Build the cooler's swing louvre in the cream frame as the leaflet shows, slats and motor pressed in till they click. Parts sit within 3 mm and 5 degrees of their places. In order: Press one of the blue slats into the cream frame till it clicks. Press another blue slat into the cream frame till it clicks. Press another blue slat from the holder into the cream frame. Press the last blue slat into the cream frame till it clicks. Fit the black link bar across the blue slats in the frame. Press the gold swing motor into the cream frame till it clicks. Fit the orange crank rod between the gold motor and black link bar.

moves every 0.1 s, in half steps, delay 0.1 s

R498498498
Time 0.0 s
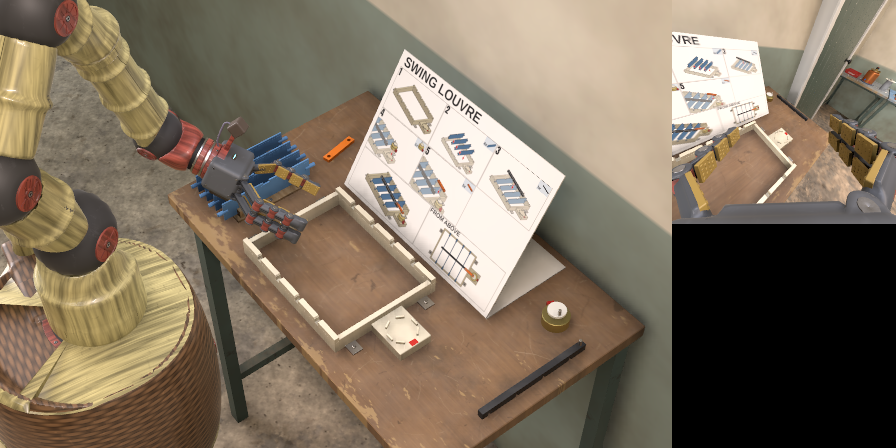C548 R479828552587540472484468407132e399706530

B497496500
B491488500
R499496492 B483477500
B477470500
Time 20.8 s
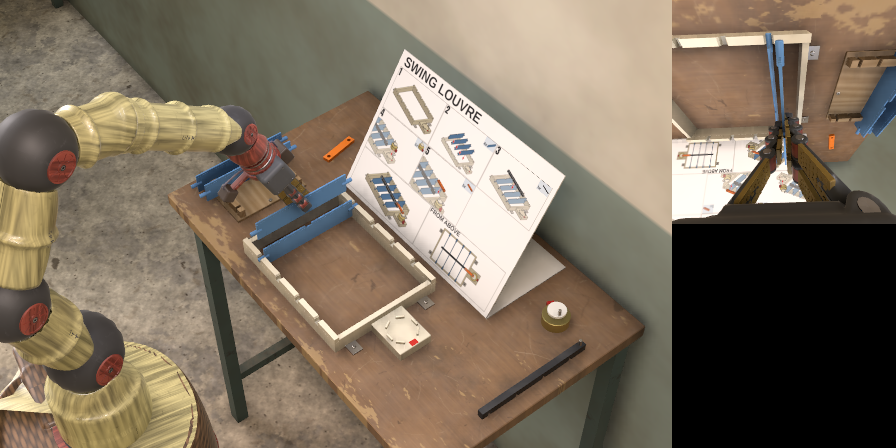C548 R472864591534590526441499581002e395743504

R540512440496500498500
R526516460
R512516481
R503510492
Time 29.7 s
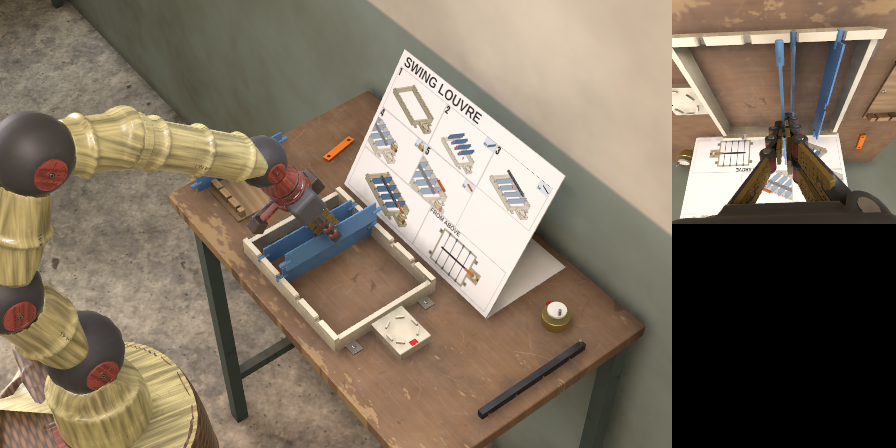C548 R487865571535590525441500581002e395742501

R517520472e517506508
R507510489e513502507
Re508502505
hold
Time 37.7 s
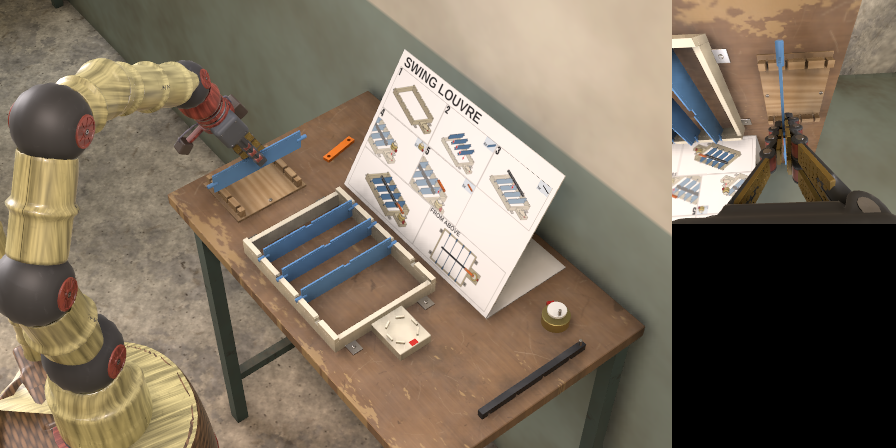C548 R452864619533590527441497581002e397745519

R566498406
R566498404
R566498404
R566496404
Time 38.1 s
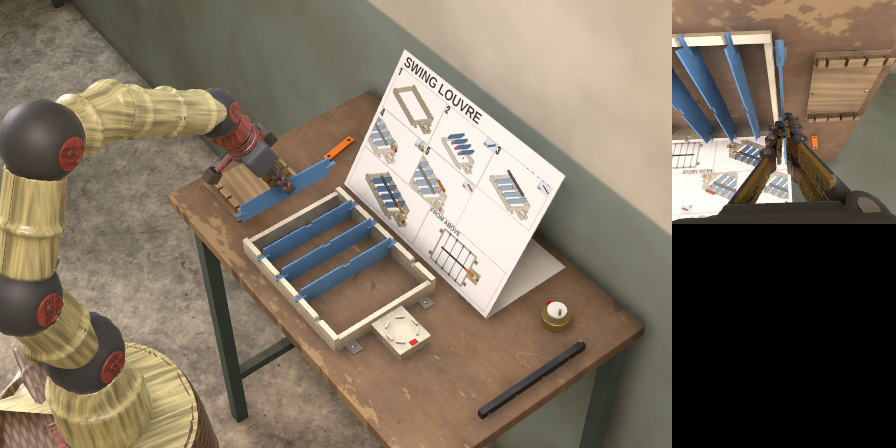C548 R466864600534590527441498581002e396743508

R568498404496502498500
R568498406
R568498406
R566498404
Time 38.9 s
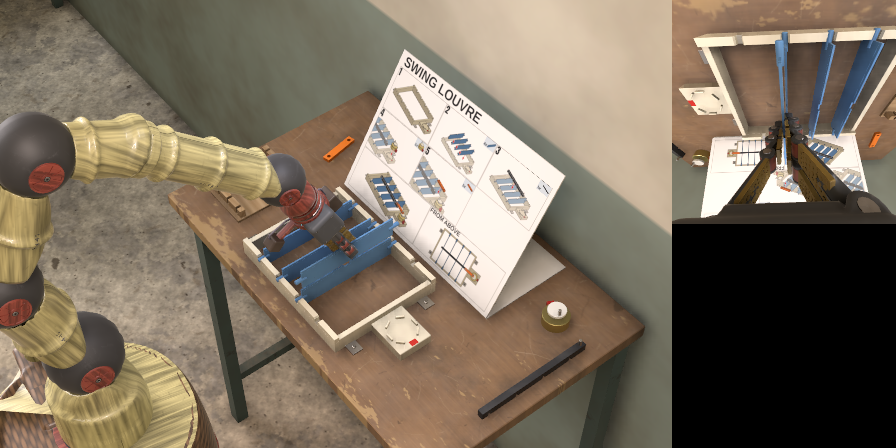C548 R494864561534590526441499581002e395741501

R533518451
R517520474
R505512488
hold
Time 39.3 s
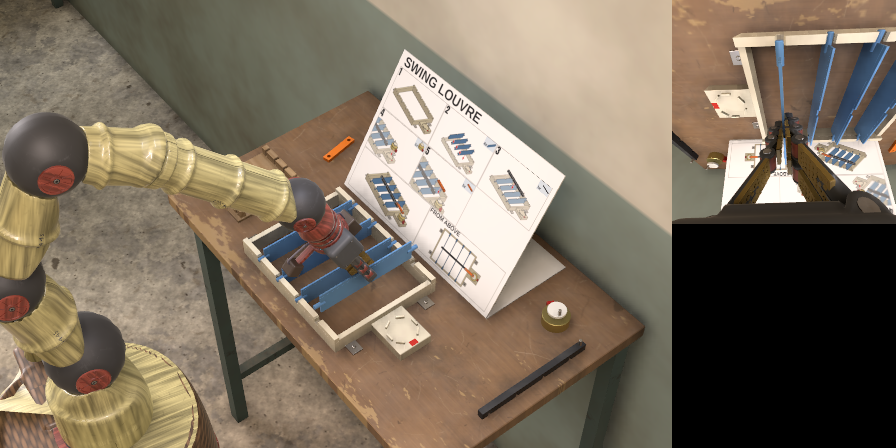C548 R500868552535590525441500581002e399742502

hold
hold
R500508500
R500518500
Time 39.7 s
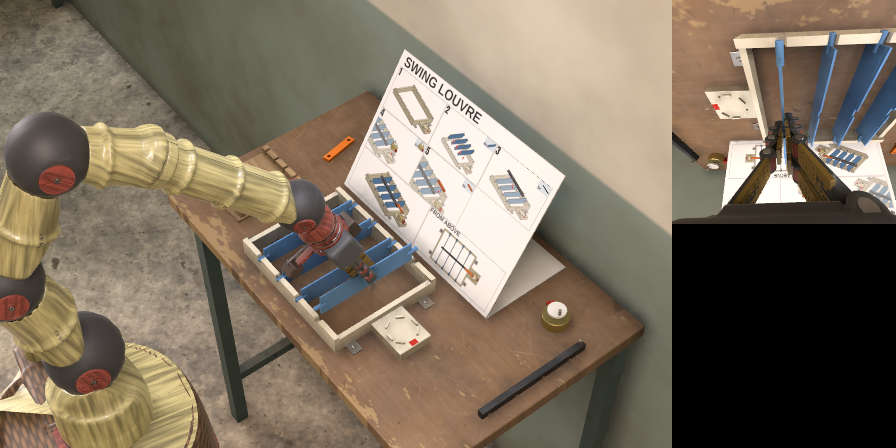C548 R501869552535590525441501581002e399743502

R498526500
R498526498
R498524498
R498520498
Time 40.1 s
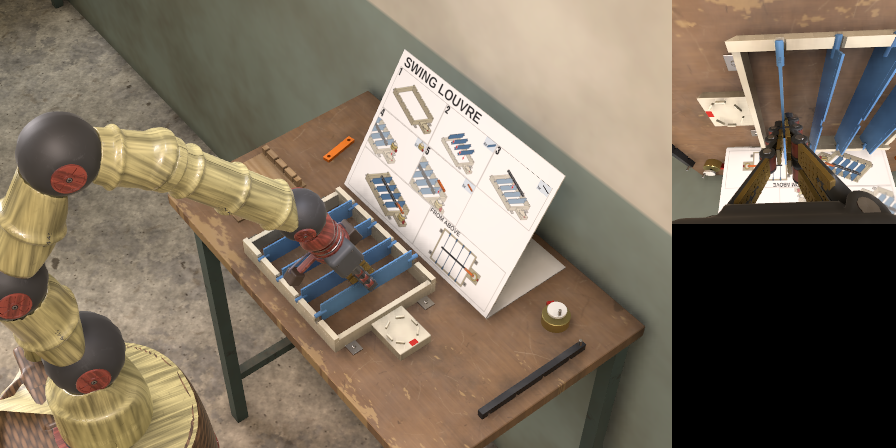C548 R501875552535590525441501581002e403744503

R498514498
R498510498
R498510498
R500510498
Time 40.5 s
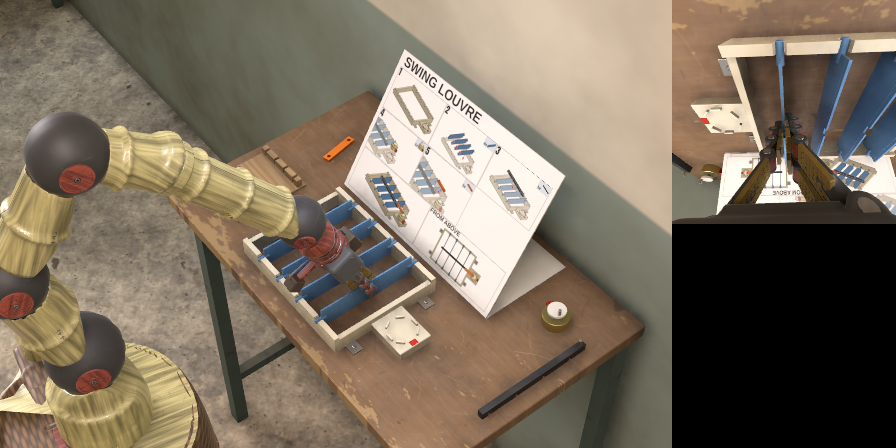C548 R500878552535590525441501581002e405745504

R498514498
R498518498
hold
hold
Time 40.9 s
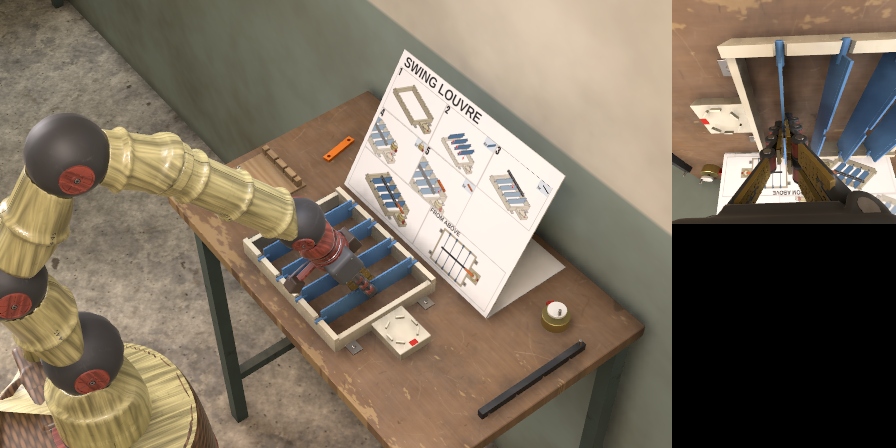C548 R500878552535590525441500581002e405745504

R500506498498500500510
R498496498498500500514
hold
R498494498
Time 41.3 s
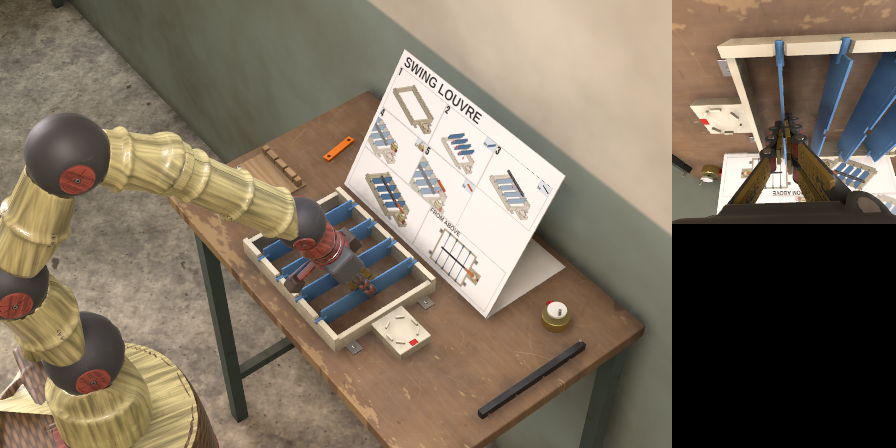C548 R500878552535590525441500581002e405745504

hold
hold
hold
R500494498
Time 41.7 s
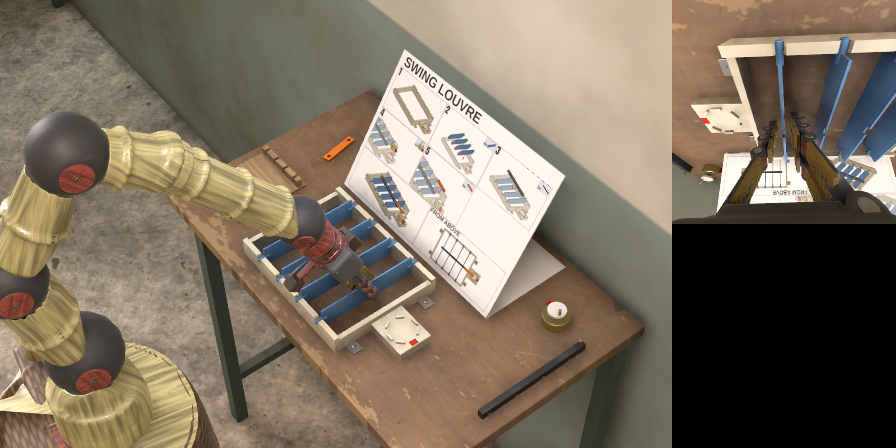C548 R500878552535590525441501581020e405745504

R500478498
R500456496500500500514
R507428491
R518414480
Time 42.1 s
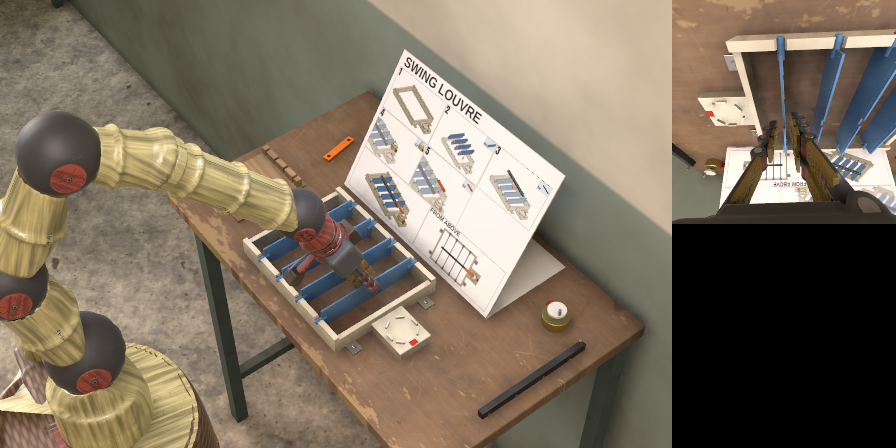C548 R501872552535590525441501581020e402744503

R544428460500500502500
R568456441500502504500
R585480432500502504500
R588488428498500502500
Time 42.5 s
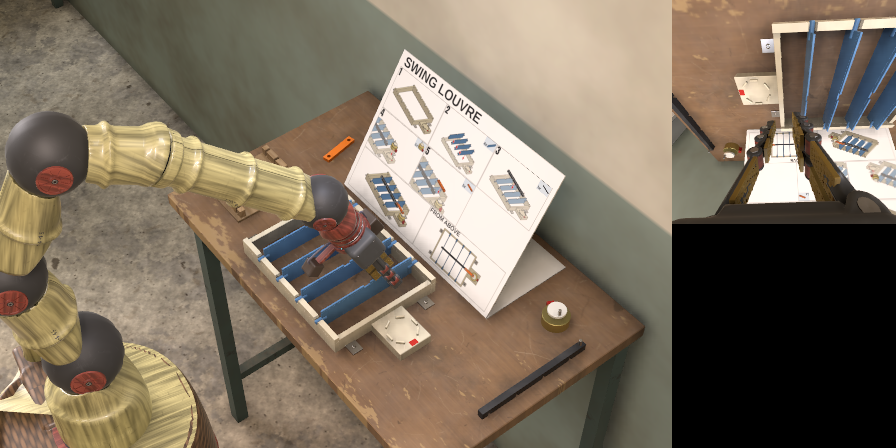C548 R511860543534591525442500581031e401742501

R584492426498500502500
R582494426498502502500
R582498428
R583500430498502500500
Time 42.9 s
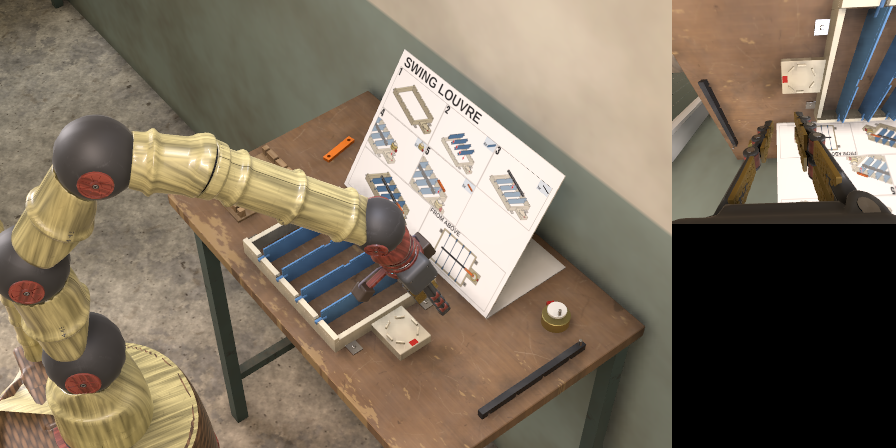C548 R528859530531592524441499581034e415744501

R583500430498502502500
R583500430
R581506432498502500500
R577514435496502500500
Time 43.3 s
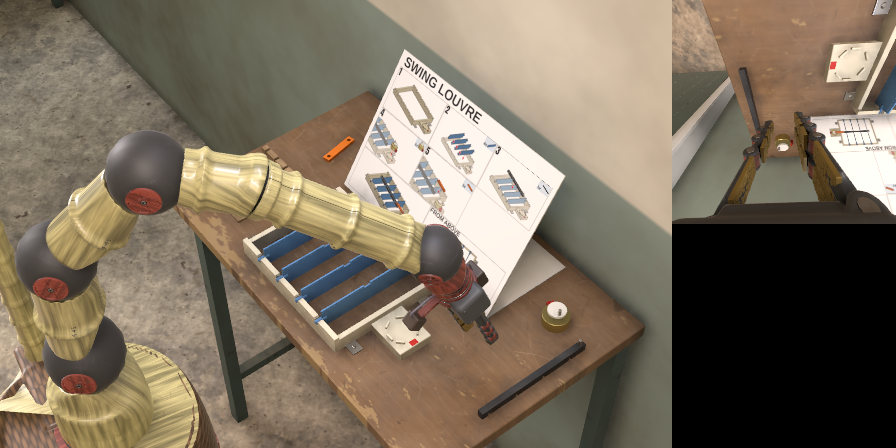C548 R548859513530593523442498581034e431748498

R566526446
R552536461498500500500
R528536479
R511526493
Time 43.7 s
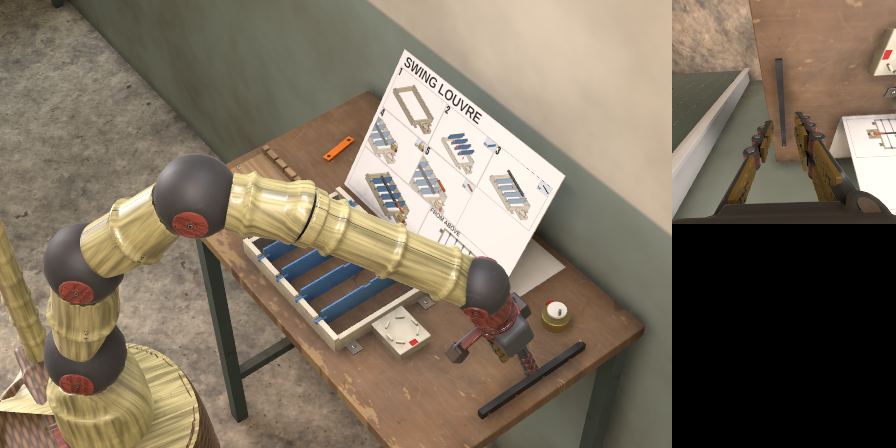C548 R562866503528593522442498582034e446755494

R498510502
R496500504
hold
hold
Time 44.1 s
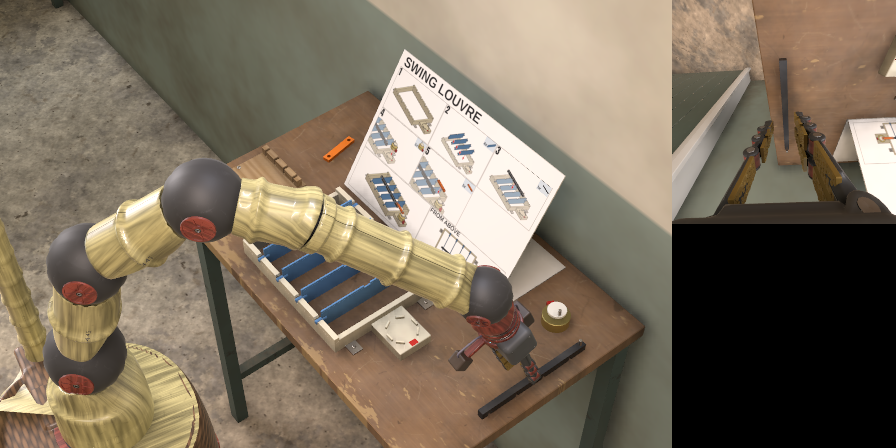C548 R562869502529593522442499582034e448757494

hold
hold
R496496502
R496496504
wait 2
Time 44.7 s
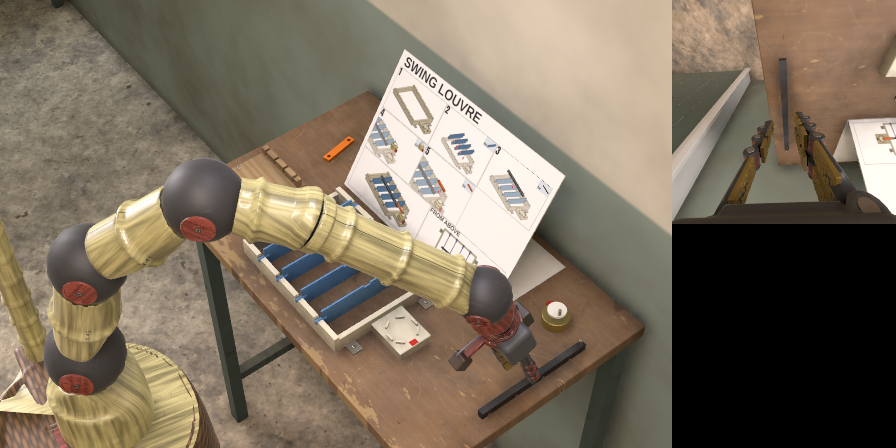C548 R562869503529593522442499582034e448757494

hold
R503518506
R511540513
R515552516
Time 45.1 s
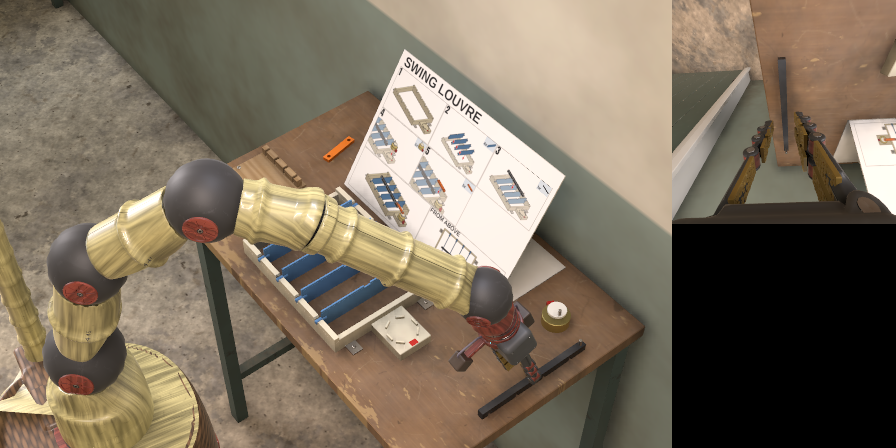C548 R563872504529593522442499582034e449758494

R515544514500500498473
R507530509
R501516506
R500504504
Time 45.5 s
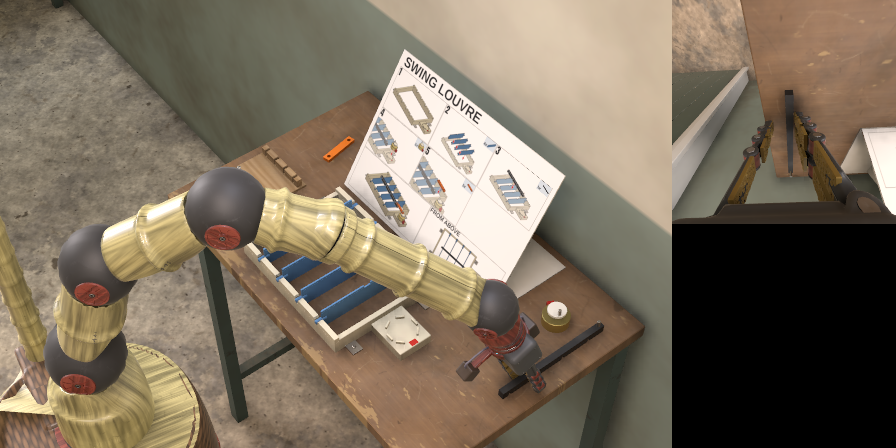C548 R566881506529593522442499582034e454762495

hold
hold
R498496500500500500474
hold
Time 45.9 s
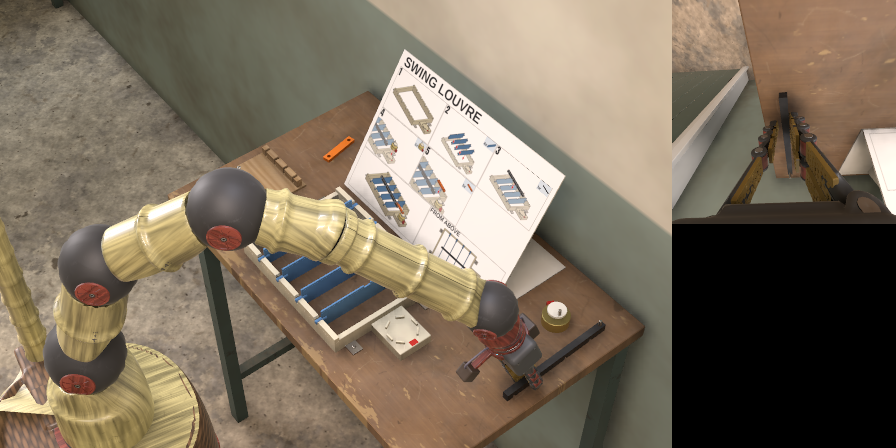C548 R566882506530593522442499582014e455763495

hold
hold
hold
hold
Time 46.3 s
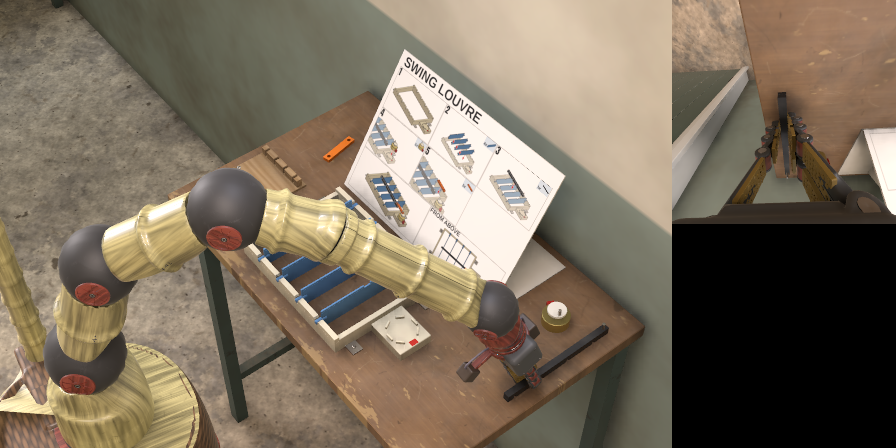C548 R566882506530593522442499582011e455763495

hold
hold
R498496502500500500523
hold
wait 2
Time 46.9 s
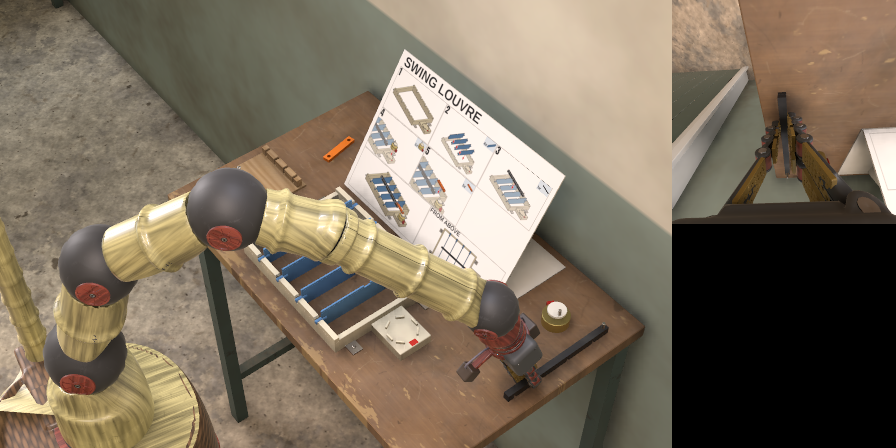C548 R566882506529593522442499582011e455763495

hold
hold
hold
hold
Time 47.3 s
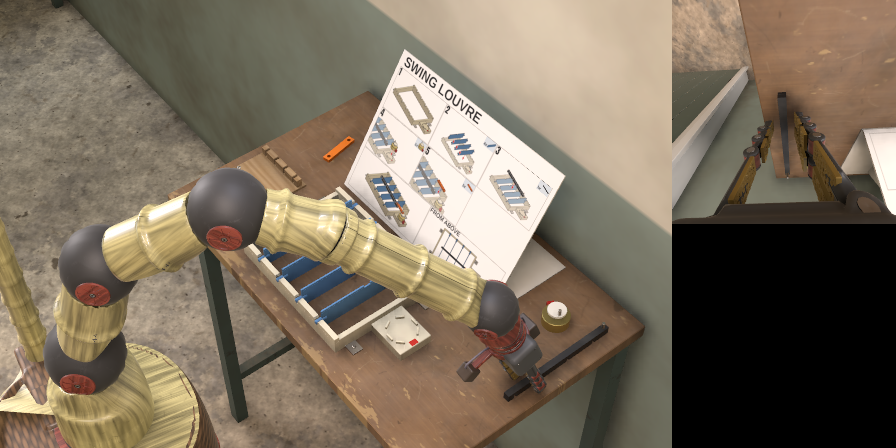C548 R566882506529593522442499582034e455763495

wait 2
R496482500
R498466500
R502440502
R505428509
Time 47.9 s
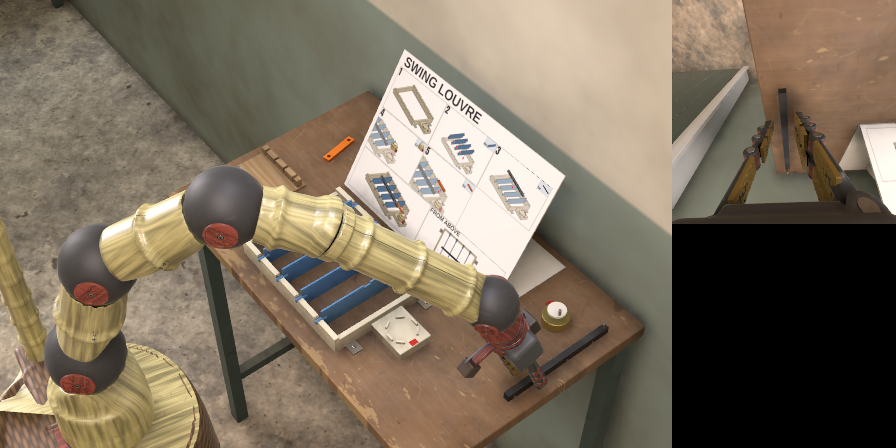C548 R566878506529593522442499582034e454762495

R520440518
R530468525500498500500
R526496523
R517504514
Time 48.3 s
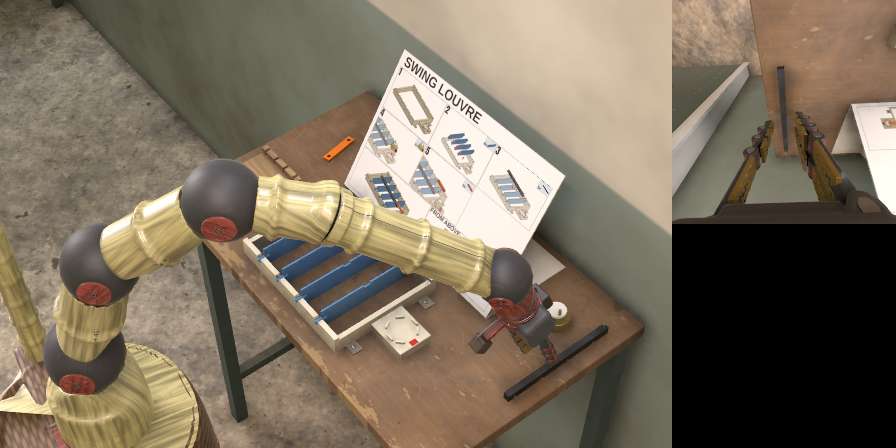C548 R571868510529593522442499581034e454760496

R503502506
R498496502
hold
hold
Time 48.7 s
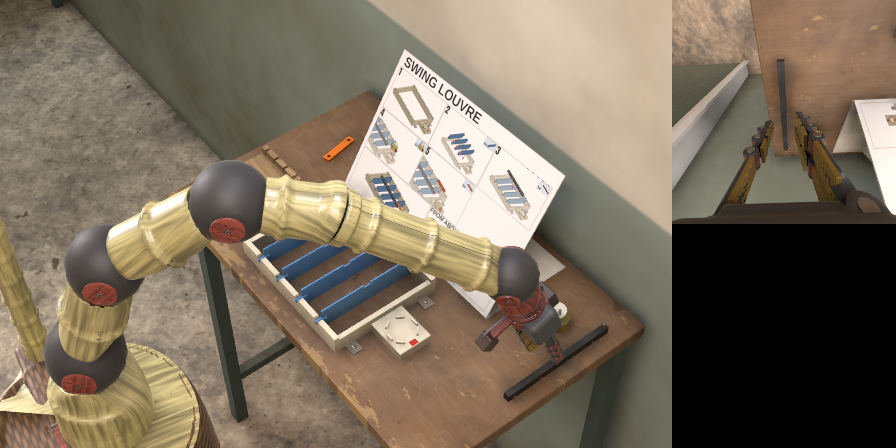C548 R573869511529593522442499581034e456761497

hold
hold
R507520507
R515542514
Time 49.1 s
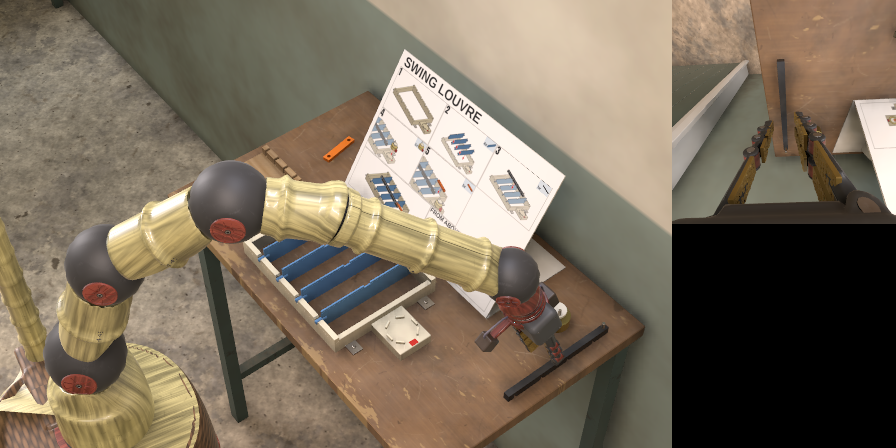C548 R573869511529593522442499581034e456762497

R516554516
R515544512500500500473
R509528507
R504516504
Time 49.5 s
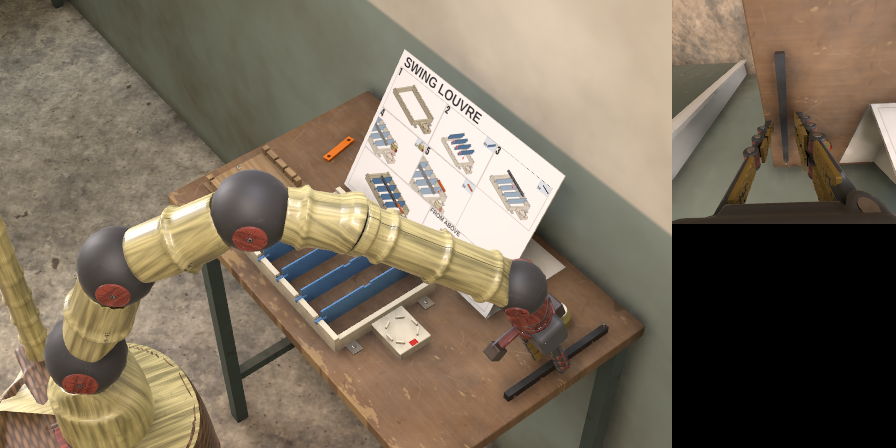C548 R577881514528593522442498581034e462767498

R500504504
R498498502
hold
R498496500500500500486
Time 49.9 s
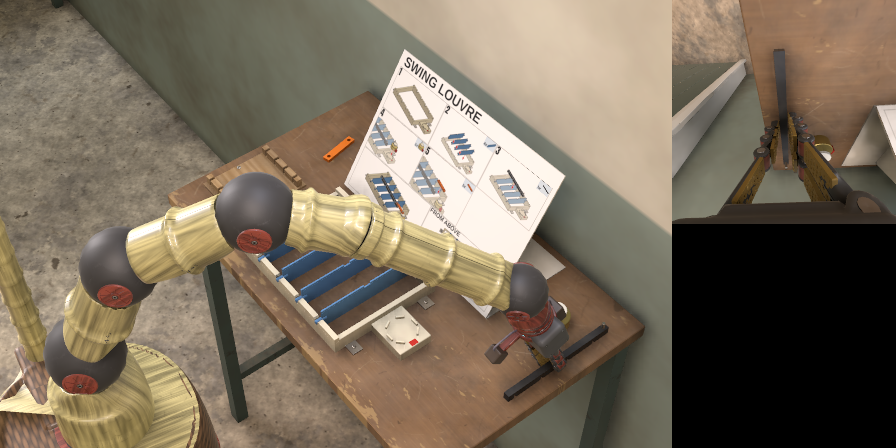C548 R577882514529593522442499581012e463769498

hold
hold
hold
hold
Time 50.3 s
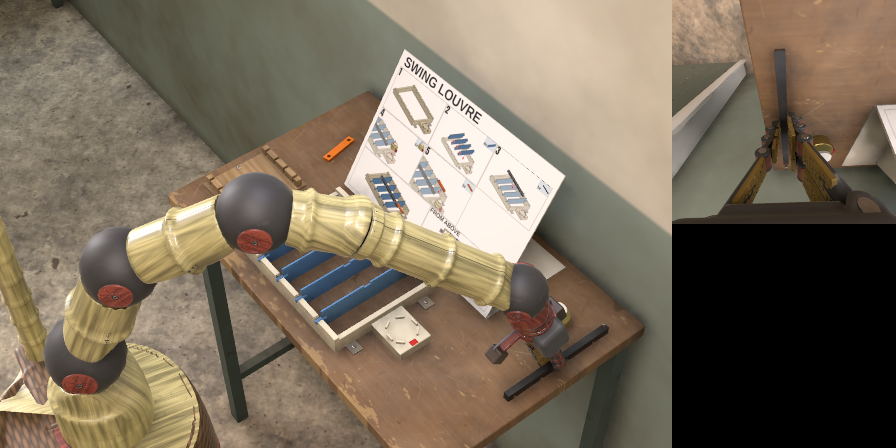C548 R577882514529593522442498581011e463769498

hold
R498474502
R494448503500502500500
R477420514500510498500
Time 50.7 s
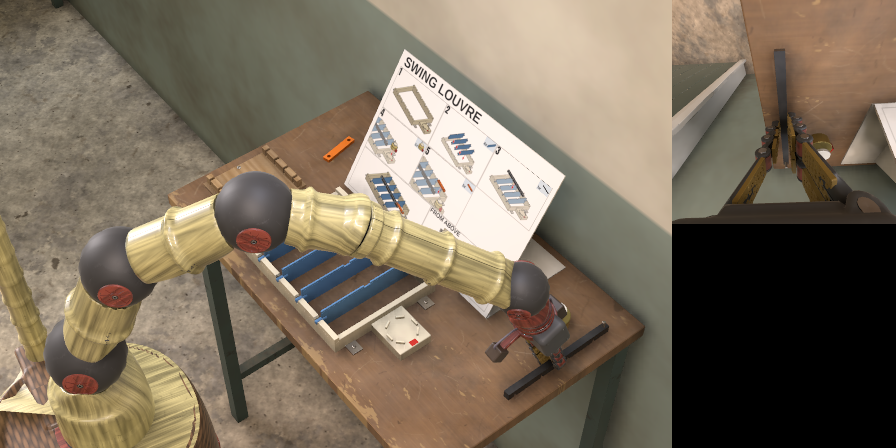C548 R578879514529593522442498581011e463768498

R455412528500520500500
R433426542500530500500
R425450549500536500500
R420474552500540500500
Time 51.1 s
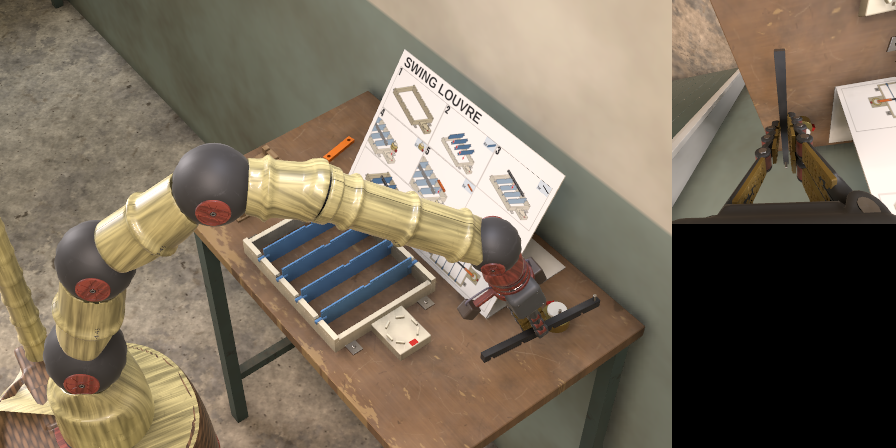C548 R567864521533593517457499590011e450758501

R420486552500540502500
R419494550500540502500
R421494550502540502500
R419496550502540500500
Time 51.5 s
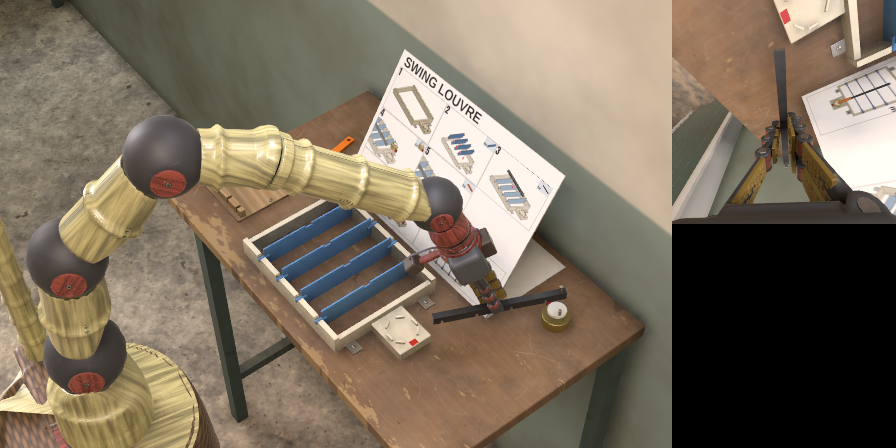C548 R553862530536593507481500598011e435750507

R419496550502540500500
R418498552502540502500
R419498550502540502500
R421498550500540502500
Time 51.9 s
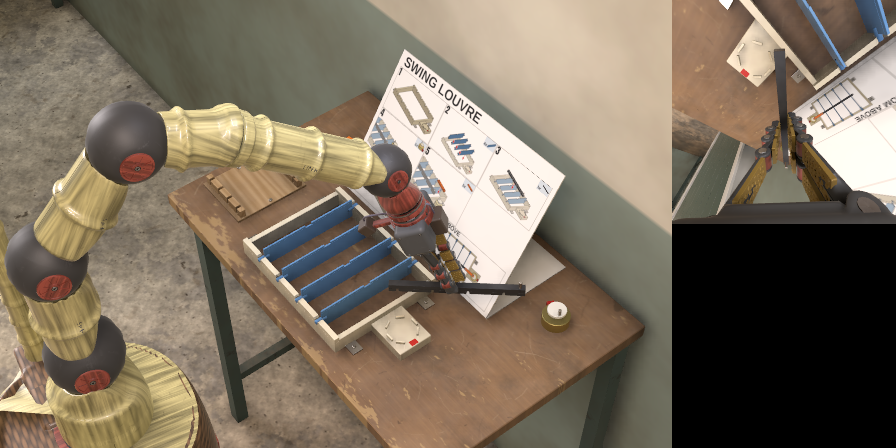C548 R533861543537593495514500599011e423746510

R419496550500542502500
R419498550502542502500
R419500548502540502500
R419498548502540502500
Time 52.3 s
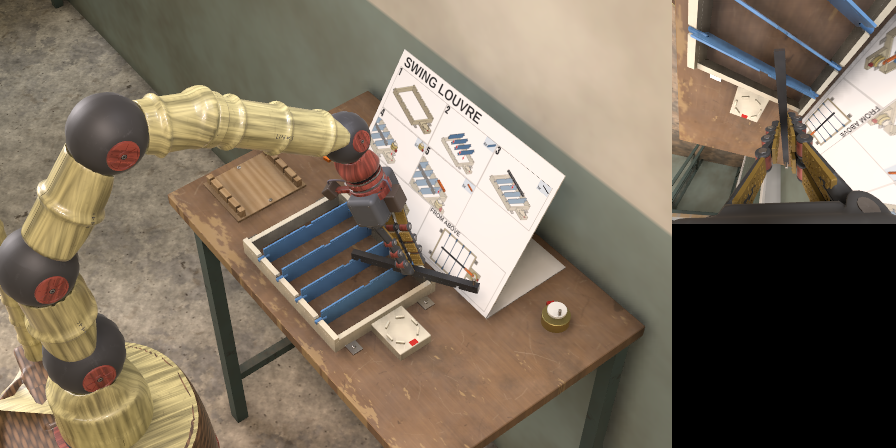C548 R518861552535593485539500592011e416746514

R419500548502542502500
R419502548502542502500
R421506548502540504500
R427508545502536504500
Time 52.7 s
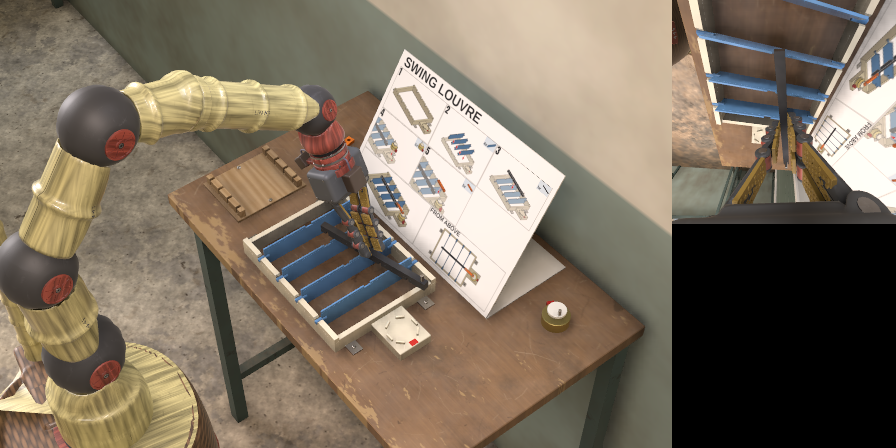C548 R499862564528592475567500574011e413746518

R438514538502532504500
R455518526502522502500
R475520514502514502500
R490512503
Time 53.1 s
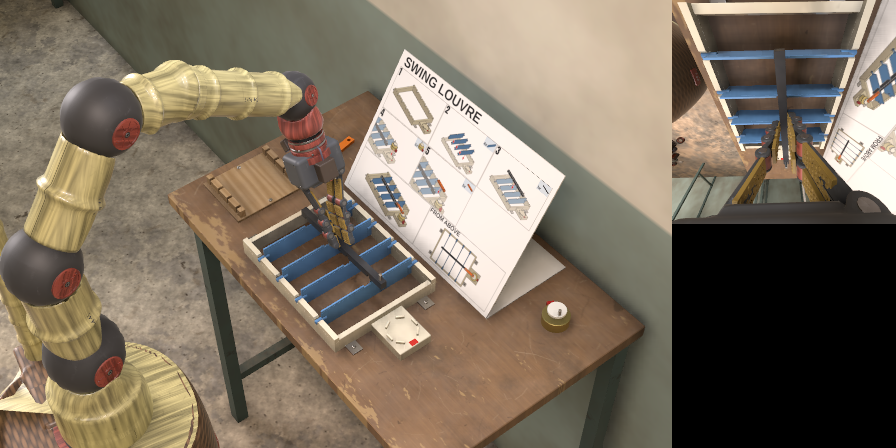C548 R488865572522593470580501560011e413747523

R496502500
hold
hold
hold
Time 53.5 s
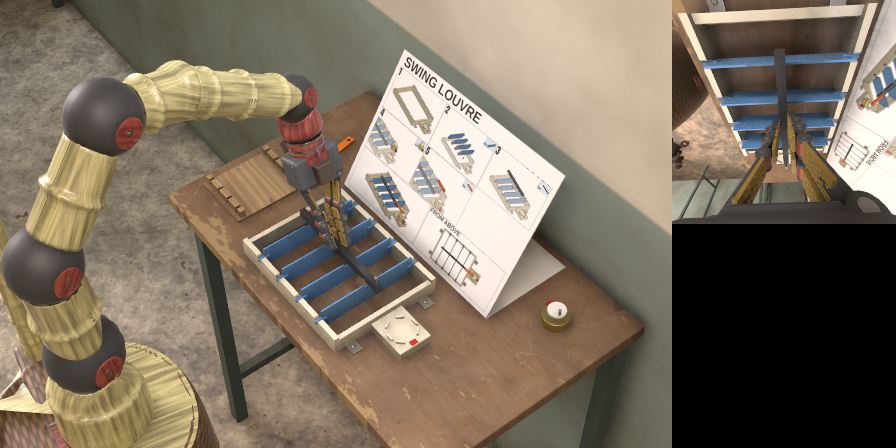C548 R487866572521593470581501558011e413748524

hold
R502498496
R503498494
hold
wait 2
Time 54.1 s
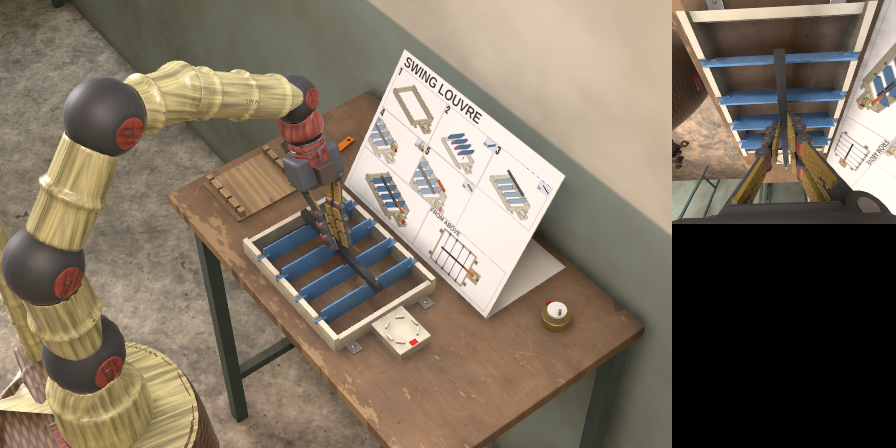C548 R487867572521593470581501558011e413748524

R498498496
R499500492
R499504492
R499506494
R498506498500502498500
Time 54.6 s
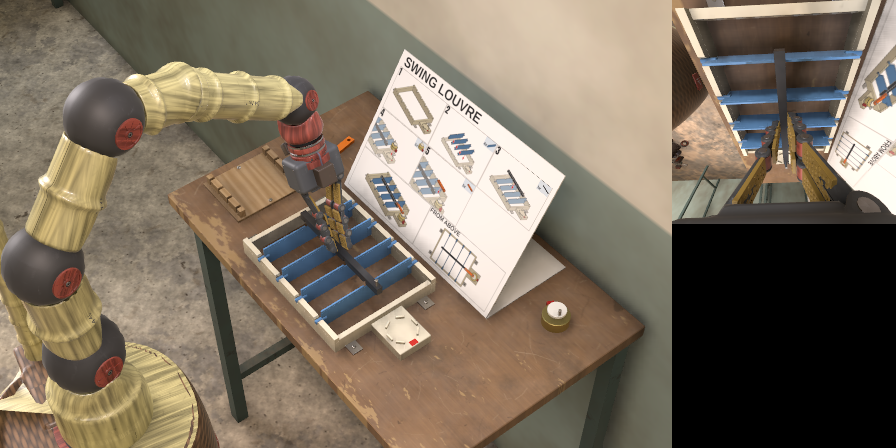C548 R487867571521593470581501558011e413748524

R500506498
R500506498
R498506498
R498506498
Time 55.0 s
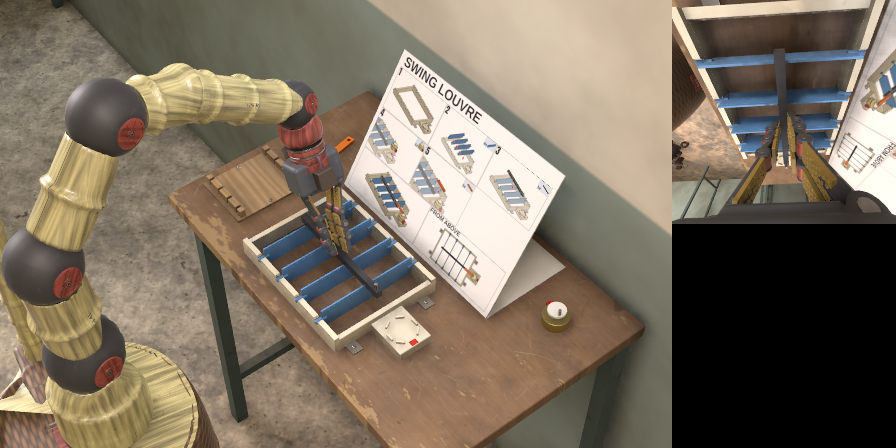C548 R487869571521593469582500558011e414749525

R498506498
R500506498
hold
hold
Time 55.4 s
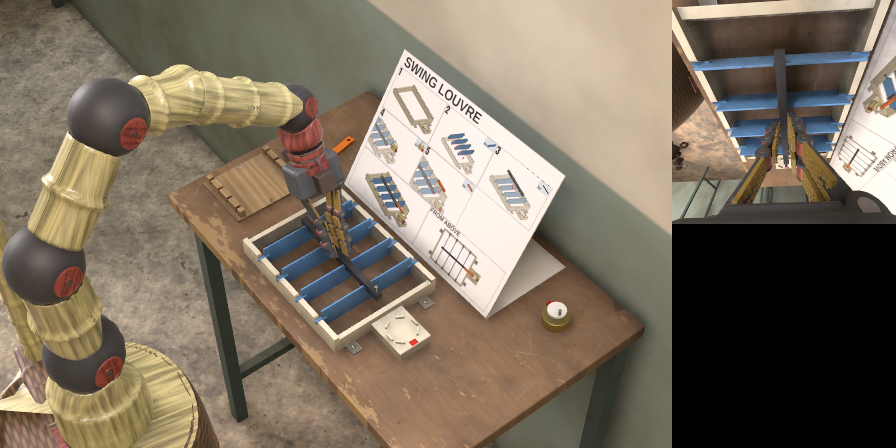C548 R487871571521593469582500558011e414749526

hold
R498496498502500500517
hold
hold
hold
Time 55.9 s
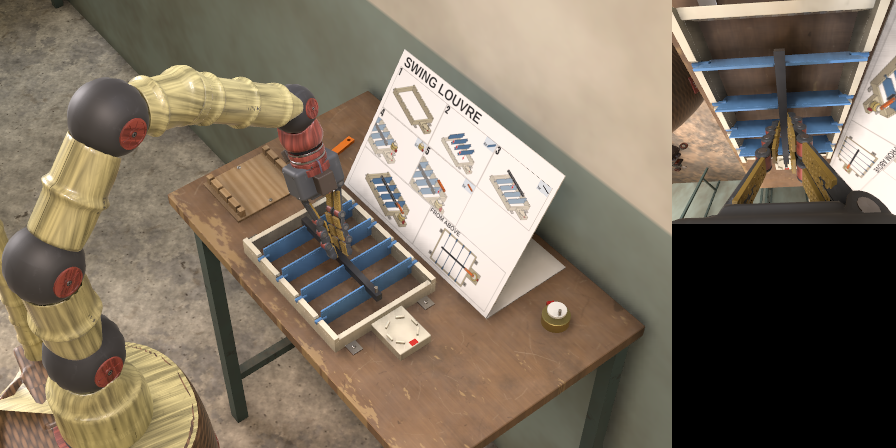C548 R487872571521593470582500558011e414749525

hold
hold
hold
hold
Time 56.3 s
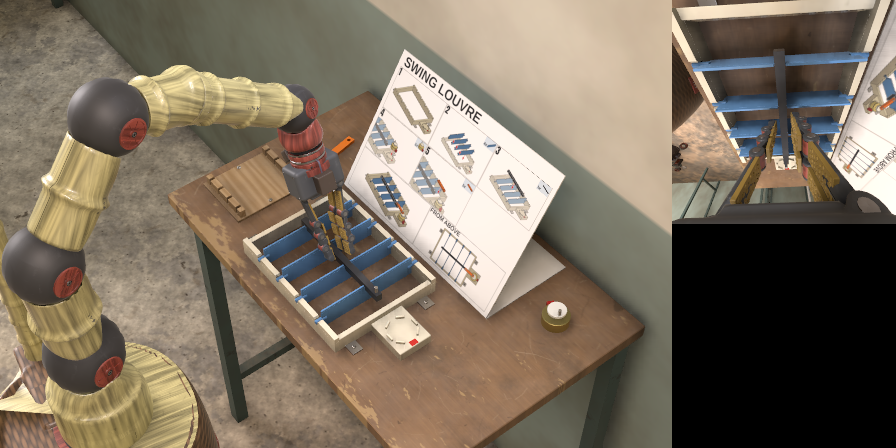C548 R487872571521593470582500558027e414749525

R500486496500498500500
R500464496
R511450489500490500540
R530450477502478502540
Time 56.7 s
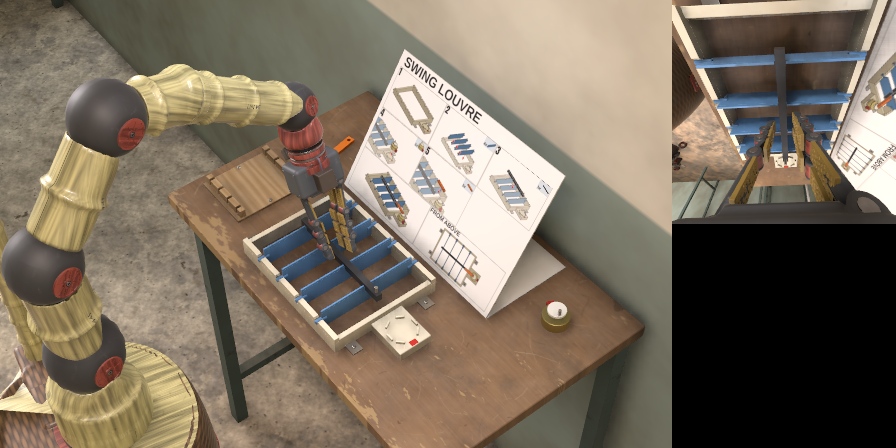C548 R487869571521593470581500558028e413748524

R544460466504468504540
R550472465506462505540
R550484465504462502540
R548492467502462502540
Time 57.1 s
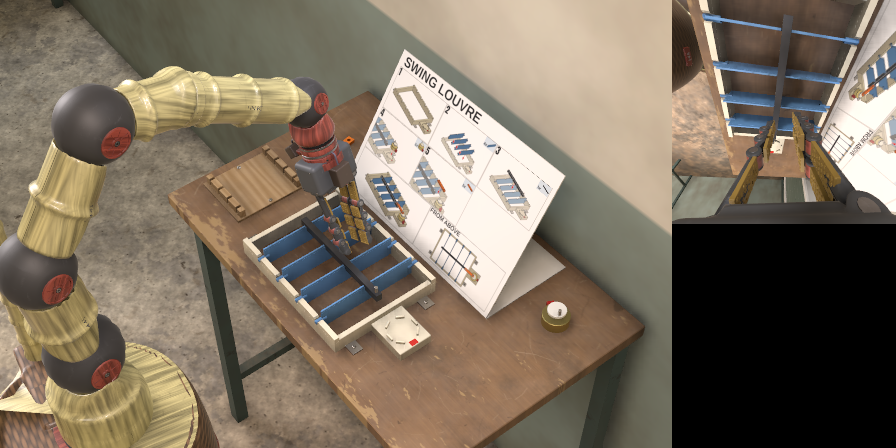C548 R494861566524594476570500572028e411745517

R548494467502462504535
R550494467504462504500
R550496465504462504500
R548496465502462504500
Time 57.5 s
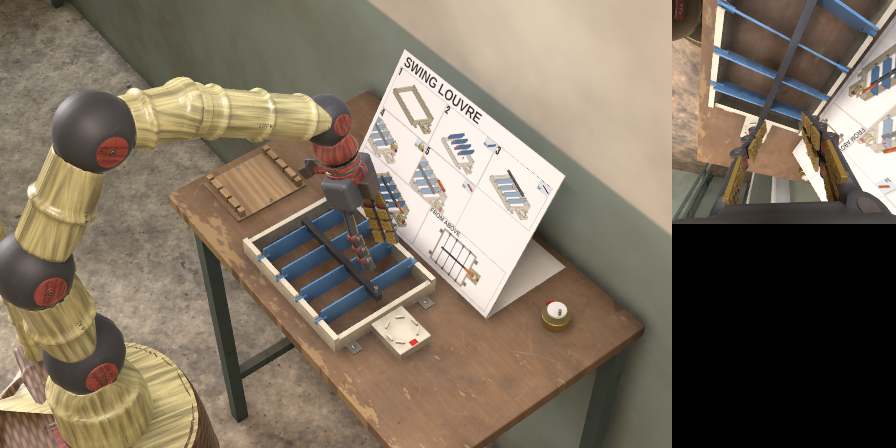C548 R505860560526596486547500588058e412744514

R548498467502462504500
R549498471502462504500
R549496469500462504500
R549496469500462504500
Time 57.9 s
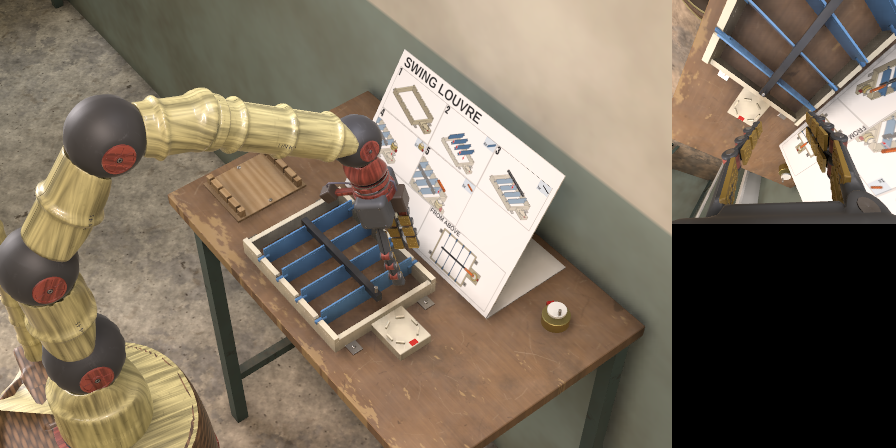C548 R516860553524597496520499598071e417745512

R549496471500462504500
R551498471499462506500
R551496473499462506500
R551498473498462504500
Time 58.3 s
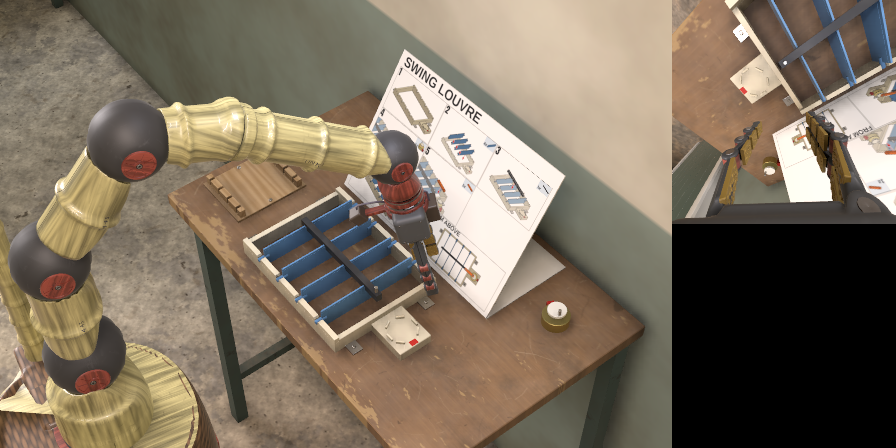C548 R528860546520598503489499599071e425746511

R551498473498462504500
R551496475498464504500
R551496475498464504500
R551498477498462504500
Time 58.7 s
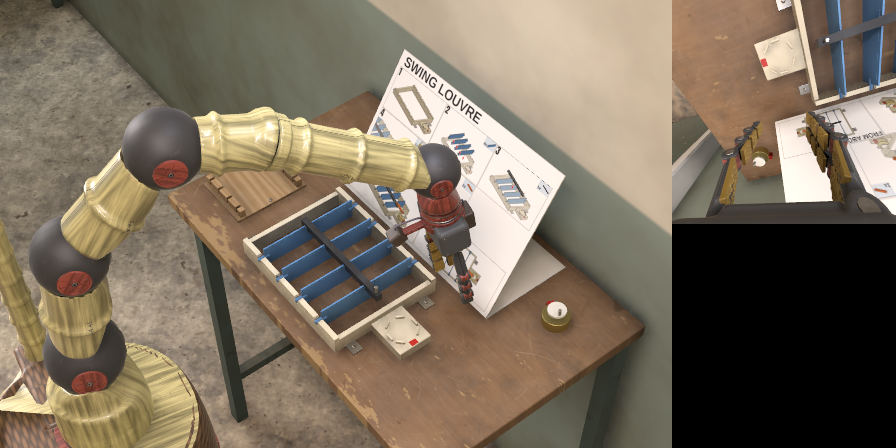C548 R539860541514599507462499592071e436750510

R553498477496462504500
R552498479496462504500
R552496479496464504500
R552496479496464504500
